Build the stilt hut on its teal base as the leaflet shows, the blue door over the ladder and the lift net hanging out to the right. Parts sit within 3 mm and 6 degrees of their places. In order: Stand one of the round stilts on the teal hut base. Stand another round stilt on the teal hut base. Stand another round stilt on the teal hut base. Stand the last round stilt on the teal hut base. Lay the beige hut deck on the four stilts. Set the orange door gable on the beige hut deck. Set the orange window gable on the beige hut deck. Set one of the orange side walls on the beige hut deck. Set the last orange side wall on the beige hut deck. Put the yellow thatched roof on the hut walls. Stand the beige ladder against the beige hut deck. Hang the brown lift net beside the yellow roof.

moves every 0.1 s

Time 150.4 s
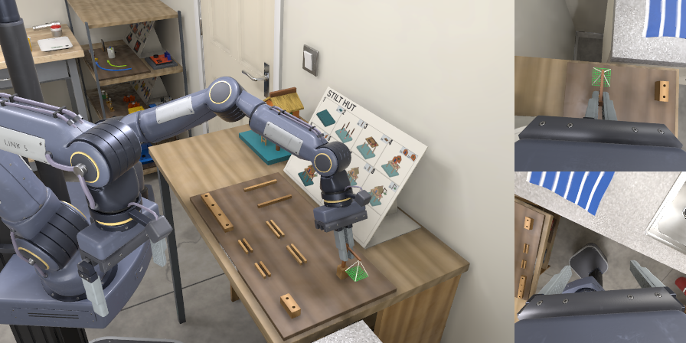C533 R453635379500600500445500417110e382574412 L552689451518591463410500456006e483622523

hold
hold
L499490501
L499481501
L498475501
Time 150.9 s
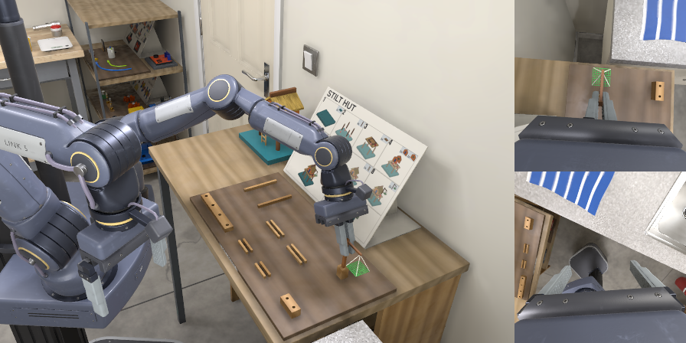C533 R453635379500600500445500417110e382574412 L552683451518591463410500456006e482620523

L498475502
L494472511
L488471522
L482478536
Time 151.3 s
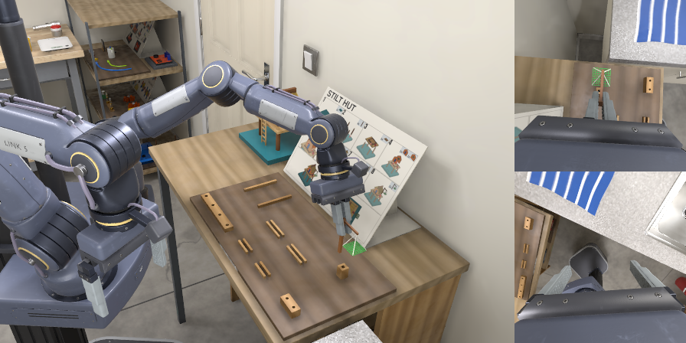C533 R453635379500600500445500417110e382574412 L549673457518591463410500456006e479613527

L477486545
L476491550
L477492552e479480547
L479493553
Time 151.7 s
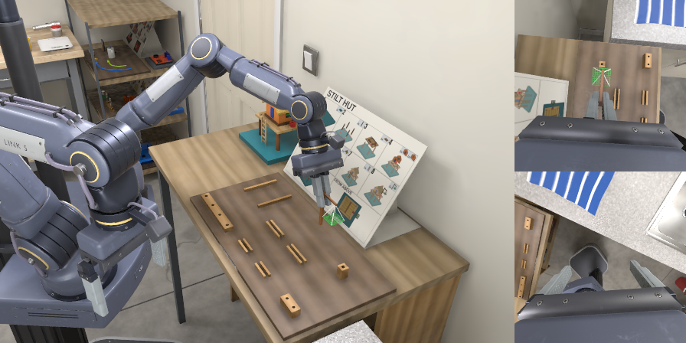C533 R453635379500600500445500417110e382574412 L540669478518591463410500456006e471602547

L481493552
L482493552
L484493552500500500500
L486493554
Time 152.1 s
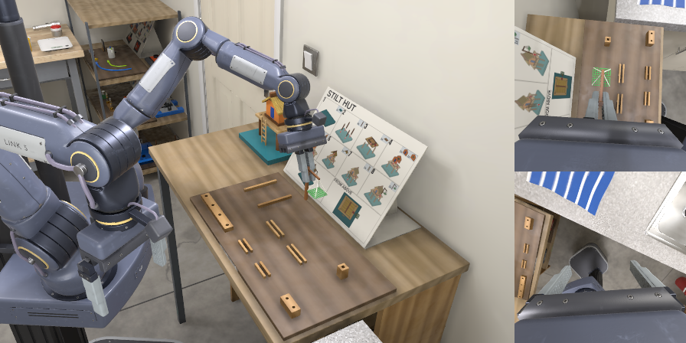C533 R453635379500600500445500417110e382574412 L533666503519591463410500456006e457595565

L487493554
L489494554
L490494554
L491494555500499500500
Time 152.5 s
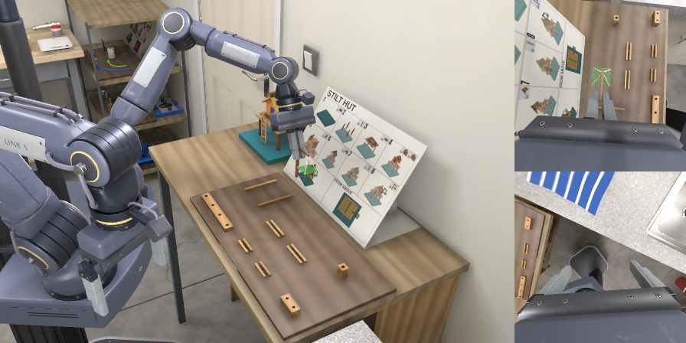C533 R453635379500600500445500417110e382574412 L529664523518591462410500456006e449593573

L493493554
L495493555
L496494554e488505516
L497494555
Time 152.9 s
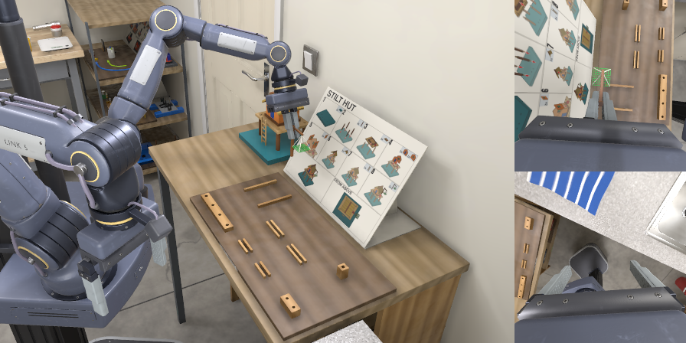C533 R453635379500600500445500417110e382574412 L528661547519591463411500455006e441593580

L498494555
L500494554
L501494554
L503494553
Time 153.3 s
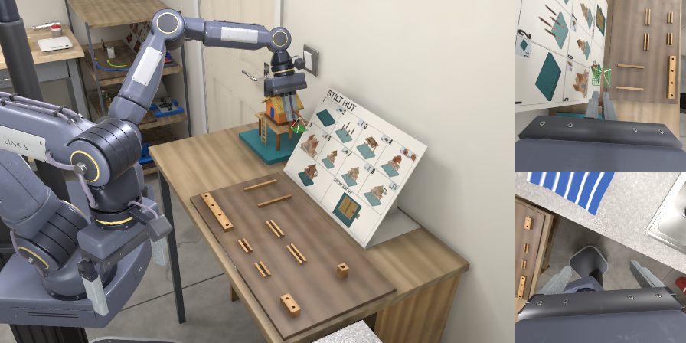C533 R453635379500600500445500417110e382574412 L528659570519591462411500455006e439596585

L504494554
L504495554500500500500
L505496553
L505500546
